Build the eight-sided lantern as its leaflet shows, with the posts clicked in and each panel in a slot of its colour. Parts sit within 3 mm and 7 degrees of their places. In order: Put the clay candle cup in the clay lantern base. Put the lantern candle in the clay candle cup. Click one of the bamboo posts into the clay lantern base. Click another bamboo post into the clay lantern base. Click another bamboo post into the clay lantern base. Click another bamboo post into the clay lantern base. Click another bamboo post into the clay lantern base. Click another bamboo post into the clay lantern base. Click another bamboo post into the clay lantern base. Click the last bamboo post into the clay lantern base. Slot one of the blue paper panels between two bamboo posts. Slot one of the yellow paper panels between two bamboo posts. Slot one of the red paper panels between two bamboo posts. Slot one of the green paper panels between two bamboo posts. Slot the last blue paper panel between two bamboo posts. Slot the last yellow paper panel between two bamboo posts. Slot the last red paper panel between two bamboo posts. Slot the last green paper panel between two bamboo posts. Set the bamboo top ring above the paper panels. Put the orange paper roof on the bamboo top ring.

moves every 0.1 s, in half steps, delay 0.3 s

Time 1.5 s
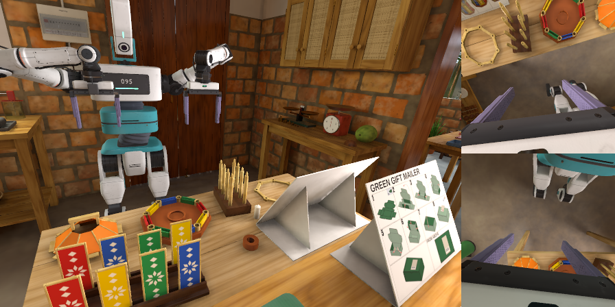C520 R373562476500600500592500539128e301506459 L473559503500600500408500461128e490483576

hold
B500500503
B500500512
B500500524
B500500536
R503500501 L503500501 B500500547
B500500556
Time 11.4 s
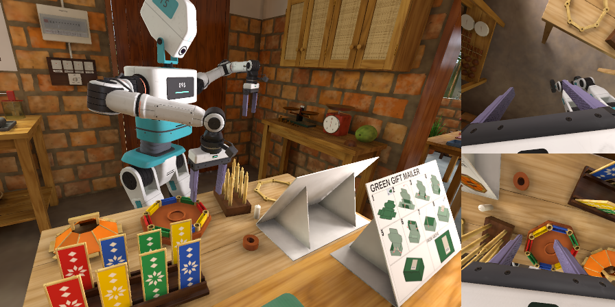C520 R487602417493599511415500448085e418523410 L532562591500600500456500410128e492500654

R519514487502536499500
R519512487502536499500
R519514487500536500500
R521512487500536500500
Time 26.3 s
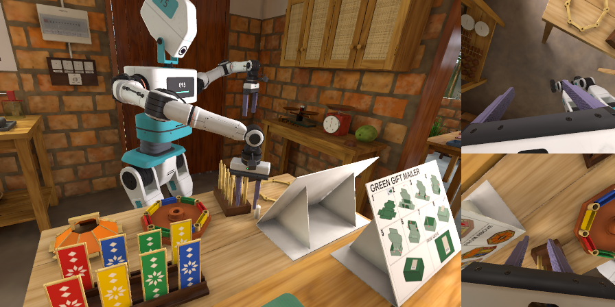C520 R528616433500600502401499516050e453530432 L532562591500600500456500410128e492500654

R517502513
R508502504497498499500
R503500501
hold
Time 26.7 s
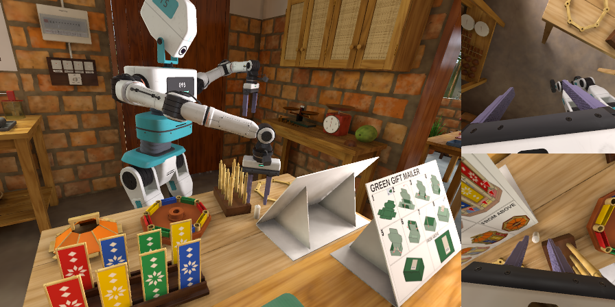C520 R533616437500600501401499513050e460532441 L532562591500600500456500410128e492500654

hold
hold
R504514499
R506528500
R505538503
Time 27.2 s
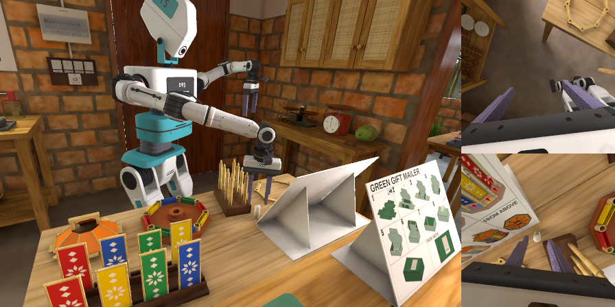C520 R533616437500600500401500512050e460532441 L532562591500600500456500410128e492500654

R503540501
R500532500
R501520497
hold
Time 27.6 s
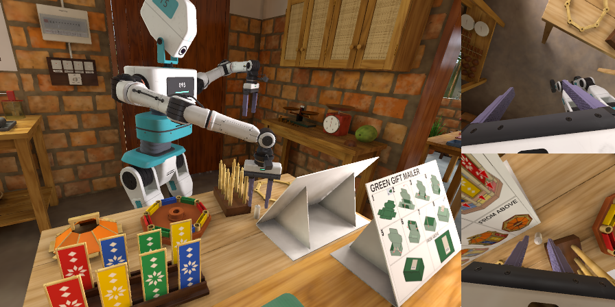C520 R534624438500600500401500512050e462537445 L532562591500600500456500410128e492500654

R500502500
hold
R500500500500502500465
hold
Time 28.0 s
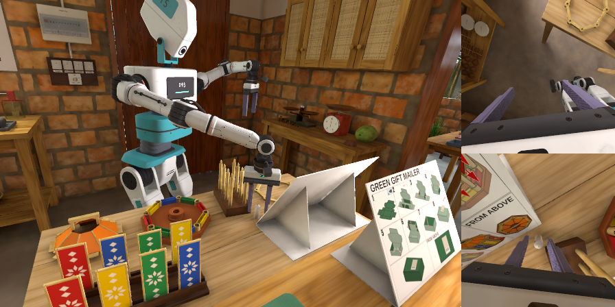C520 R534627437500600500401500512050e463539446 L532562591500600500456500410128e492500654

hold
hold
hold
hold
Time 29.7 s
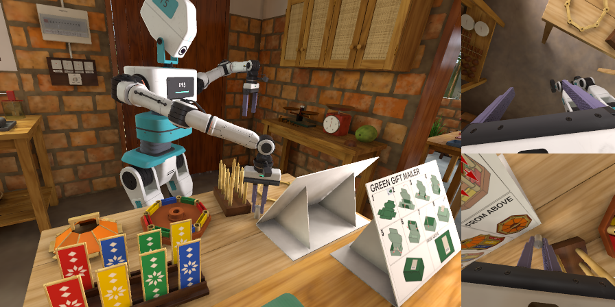C520 R534627437500600500401500513021e463539446 L532562591500600500456500410128e492500654

R454442465
R436452454
R422464450
R413474453
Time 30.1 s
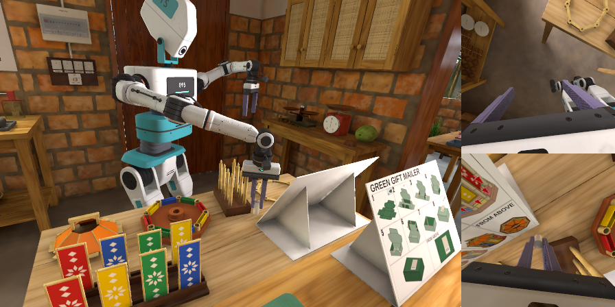C520 R529616433500600499401501513021e455530435 L532562591500600500456500410128e492500654

R406480458e413470441
R403486467
R401490476
R398494486
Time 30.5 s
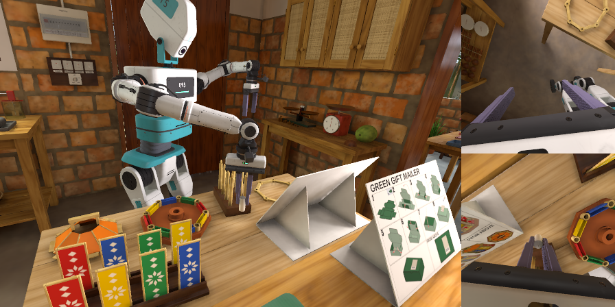C520 R513610423501600499401501513021e437523419 L532562591500600500456500410128e492500654

R397496495
R398498505
R399498513
R403502520
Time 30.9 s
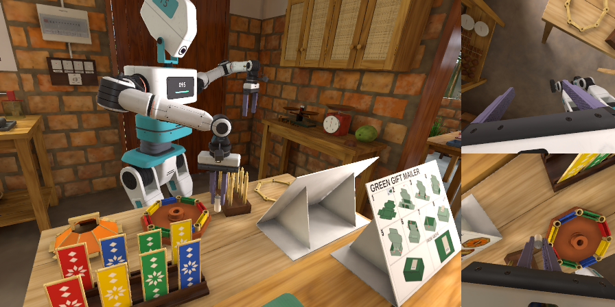C520 R488607419501600499401501513021e415521410 L532562591500600500456500410128e492500654

R413504525
R432508523
R453512518
R475514513
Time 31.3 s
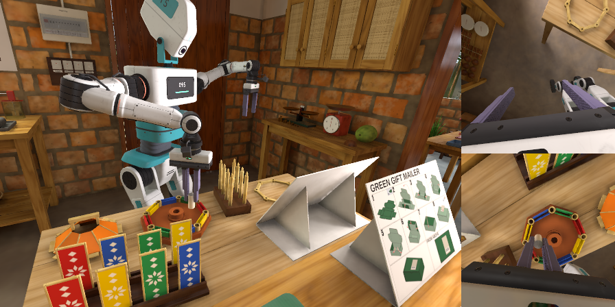C520 R467607423501600499401501513021e395522408 L532562591500600500456500410128e492500654

R487514506
R494510502
hold
hold
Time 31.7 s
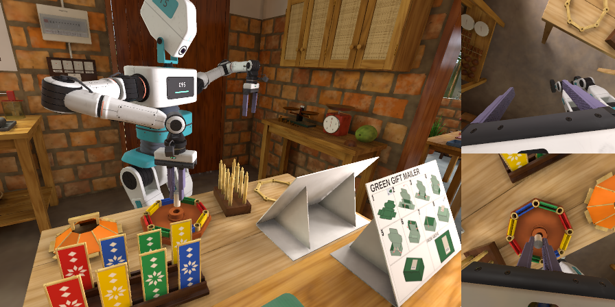C520 R460610425500600500401500513021e389523408 L532562591500600500456500410128e492500654

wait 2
R500502500
R500506500
R501510502
R501510502
R500510500
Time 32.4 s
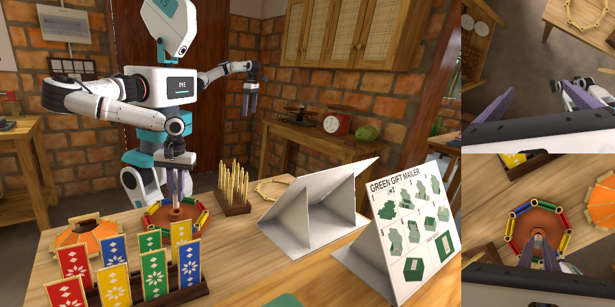C520 R459611426500600500401500513021e389523408 L532562591500600500456500410128e492500654

R500510500
R500512500
R500510500
R500510500e504494501 Le500502500
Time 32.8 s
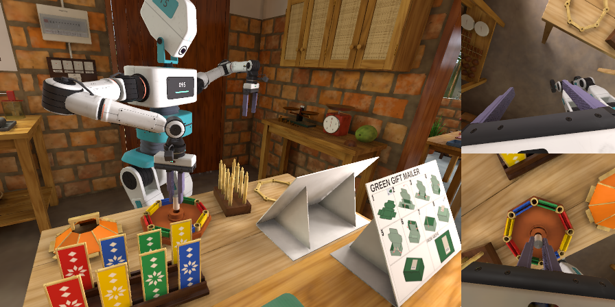C520 R460614426500600500401500513021e390524408 L532562591500600500456500410128e492500654

R500510500
R500508500
R500510500
R500510500
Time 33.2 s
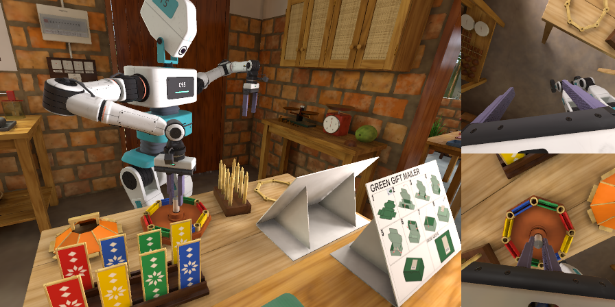C520 R459616426500600500401500513021e391524408 L532562591500600500456500410128e492500654

R500510500
R500510500
R500510500
R500508500
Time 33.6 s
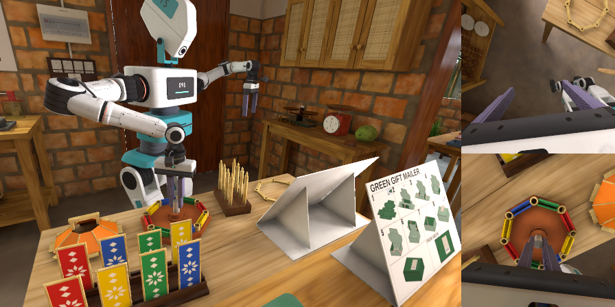C520 R460618426500600500401500513021e392524408 L532562591500600500456500410128e492500654

hold
hold
R500502500500500500519
hold
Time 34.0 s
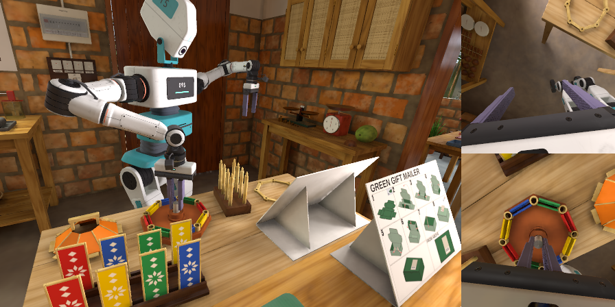C520 R460620426500600500401500513021e392525408 L532562591500600500456500410128e492500654

hold
hold
hold
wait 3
R500476500
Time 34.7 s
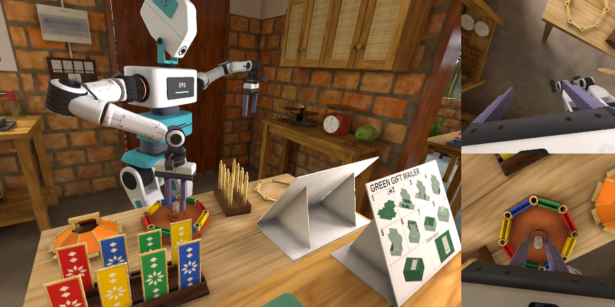C520 R460620426500600500401500513040e392525408 L532562591500600500456500410128e492500654

R502452499
R507428502500498500500
R517410507500494500494
R536406513500488500500
R553414518501484502500e551462500
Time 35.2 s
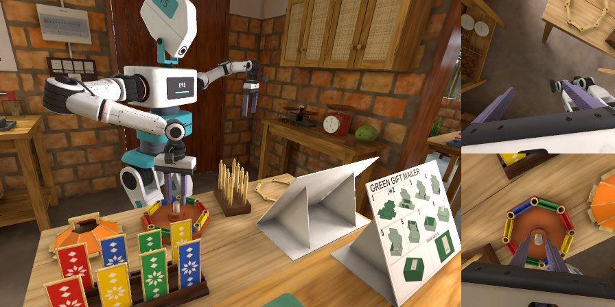C520 R461607426500600500401500512040e390523408 L532562591500600500456500410128e492500654

R571430523501478502500e575462502
R584444529500474500500e585466507
R591462533500472500500e596474514
R597476533500470500500
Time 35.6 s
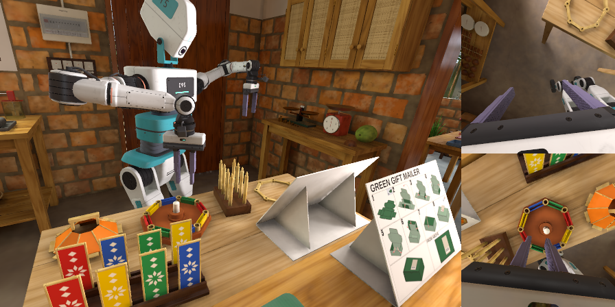C520 R471591430500600500400500500034e400516408 L532562591500600500456500410128e492500654

R600488534500470500500
R597498533499470498500
R581502528501474497500
R561504519501482497500
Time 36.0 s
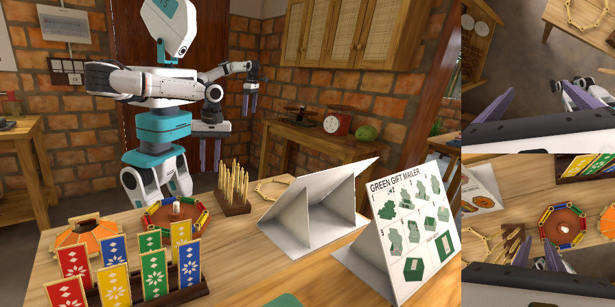C520 R493585437499600500403499477034e423511413 L532562591500600500456500410128e492500654

R540504512499488496500
R523504507499492498500
hold
hold
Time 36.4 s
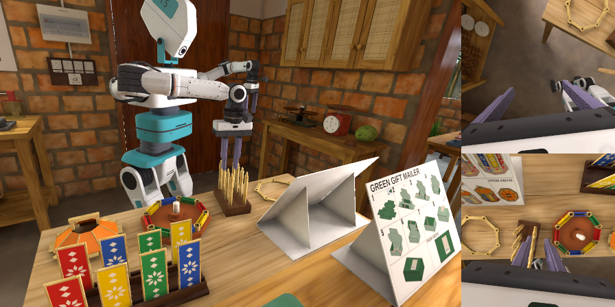C520 R507585443499600500408499462034e436512419 L532562591500600500456500410128e492500654

R500500500
hold
hold
R499522498
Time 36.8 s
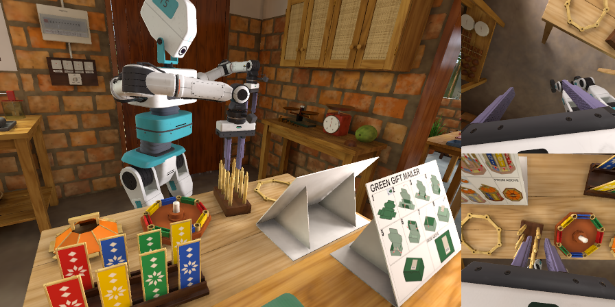C520 R508586443500600500408500461034e437512420 L532562591500600500456500410128e492500654

R499546498
R499564498
R499568498
R499556498
R500536500
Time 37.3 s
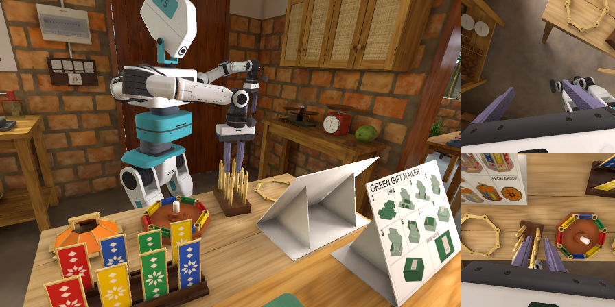C520 R508592443500600500408500461034e438516420 L532562591500600500456500410128e492500654

R500516500
hold
hold
R500500500499500498466
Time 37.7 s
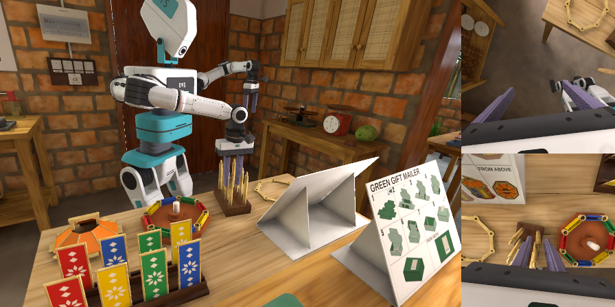C520 R508603443499600500408499461034e438520420 L532562591500600500456500410128e492500654

hold
hold
hold
hold
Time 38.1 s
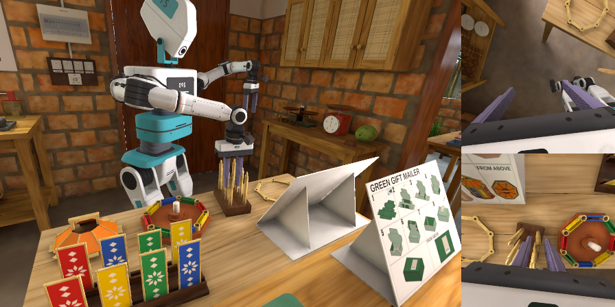C520 R508603442500600500408500461034e438520419 L532562591500600500456500410128e492500654

hold
hold
hold
R500476500
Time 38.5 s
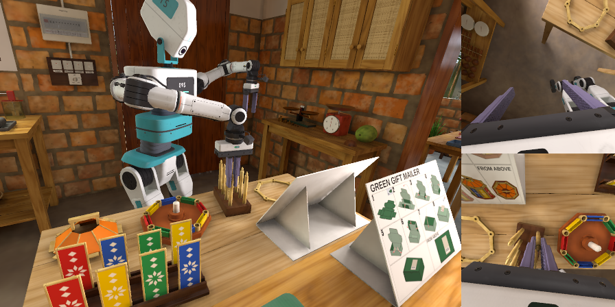C520 R508603442500600500408500461013e438520419 L532562591500600500456500410128e492500654

R500454500
R500450500e496470501
R495454497
R477464487
R452474472
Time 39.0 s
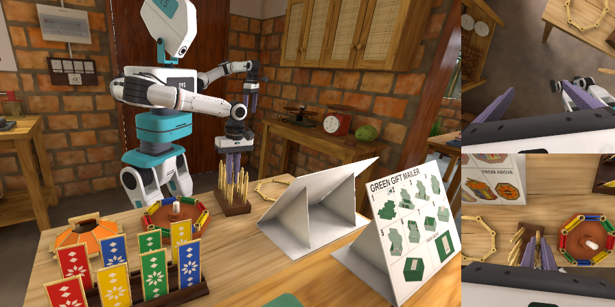C520 R508597442501600500408501461013e437516419 L532562591500600500456500410128e492500654

R429482458501498502500
R414488451
R408492446501498502500
R406494445
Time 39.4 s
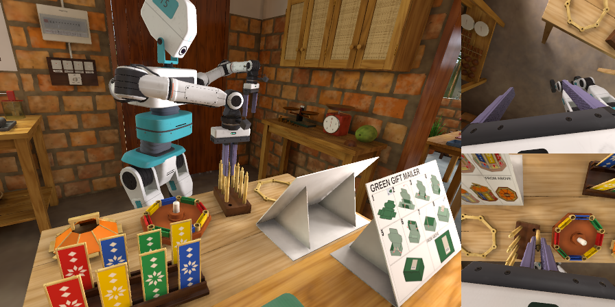C520 R501589438501600499408501461013e426513414 L532562591500600500456500410128e492500654

R406496445501498502500
R406498447501496502500
R406498447
R406500445498498501500
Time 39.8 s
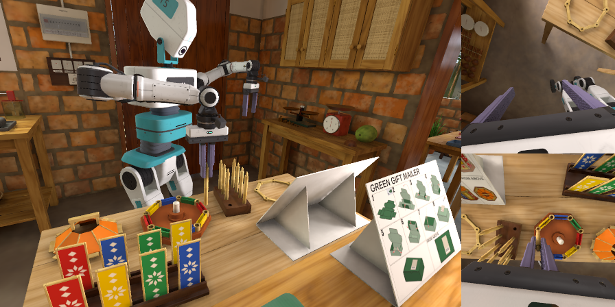C520 R477588424501600500409501459013e403515408 L532562591500600500456500410128e492500654

R408504446498498501500
R411506450
R427510459501498502500
R448514471
